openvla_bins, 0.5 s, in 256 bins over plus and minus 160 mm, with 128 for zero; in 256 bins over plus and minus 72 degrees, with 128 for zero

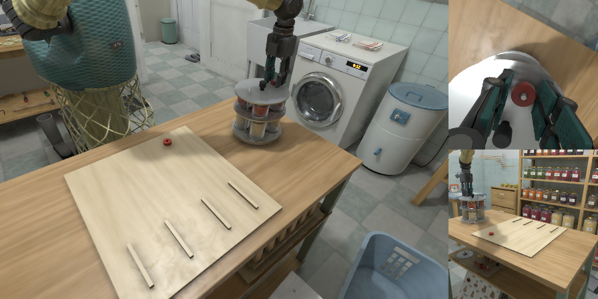R 180 -251 854, -2 75 66, 74 45 -49, 36. Base. Camera 565, 3 -76 -65

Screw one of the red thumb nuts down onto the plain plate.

127 129 129 130 58 69 82 128 128 128
